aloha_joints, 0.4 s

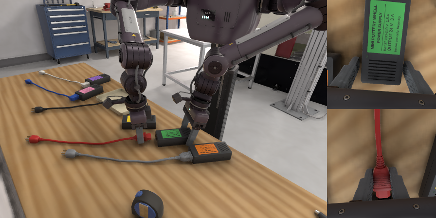R joints 85 12 -114 62 -64 11 10, 552 -78 25, -5 5 -100, -74 -67 0, 25. L joints 91 24 -125 102 -43 -12 115, 447 52 18, 16 -18 -97, -74 -67 1, 70. Torso joints 763. Base. Camera 1008 268 472, -75 -42 -50, -51 86 4
[1.589, 0.427, -2.182, 1.779, -0.751, -0.209, 2.012, 0.64, 1.478, 0.207, -1.998, 1.079, -1.116, 0.190, 0.181, 0.23, 0.763, 0.000, 0.000, 0.000]

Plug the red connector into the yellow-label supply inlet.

[1.632, 0.453, -2.165, 1.834, -0.789, -0.197, 2.039, 0.69, 1.543, 0.301, -1.971, 1.154, -1.168, 0.215, 0.169, 0.00, 0.764, 0.000, 0.000, 0.000]
